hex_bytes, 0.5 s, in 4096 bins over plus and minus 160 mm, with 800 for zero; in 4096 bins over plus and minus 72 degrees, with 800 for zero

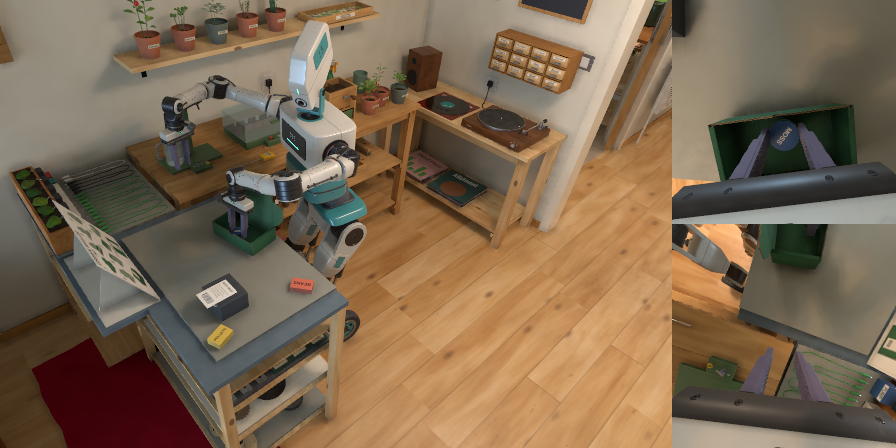R -583 1083 1677, 0 100 0, -59 0 -80, 40. L -334 1253 1456, -5 100 -7, -81 0 59, 52. Base. Camera 1307, 3 63 77, 100 -5 0

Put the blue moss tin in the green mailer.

800800800800800800AFF7E580091F8047FE7FF79D800800800
